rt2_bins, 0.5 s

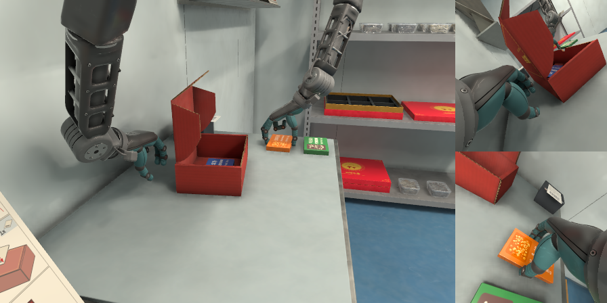R 42 -285 875, 0 0 -100, 100 -4 0, 70, tips 15 4 125, 24 89 125, 7 89 125, -10 41 60. L 299 111 917, -7 -43 -90, 14 89 -43, 36, tips 15 -22 124, 24 -72 125, 6 -72 125, -10 -40 66. Base. Camera -63 823 1254, 23 -91 -35, -97 -25 0

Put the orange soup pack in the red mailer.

0 127 126 139 128 128 128 110 128 128 128 128 128 128 128 128 128 128 129 126 128 128 128 128 128 128 160 128 128 128 128 128 128 128 128 128 128 128 128 128 128 128
